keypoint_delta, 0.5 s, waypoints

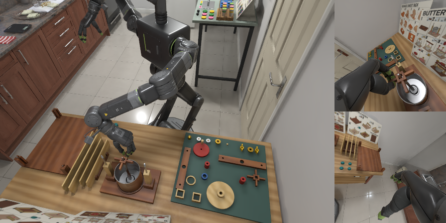R -473 605 1161, 0 100 0, -74 0 -67, 96, tips 15 -12 123, 21 106 124, 4 106 125, -13 107 122, -28 104 102. L -216 805 478, 0 99 -12, -98 3 20, 3, tips 15 -37 124, 24 -54 126, 7 -55 125, -10 -43 56, -22 -42 51. Base. Camera 1042, -3 74 67, 100 4 0

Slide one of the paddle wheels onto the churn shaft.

R500500500500500500500500500 L499524500505500499496500501t502481493i497511496m499509495r500500500l500500500 B500500500
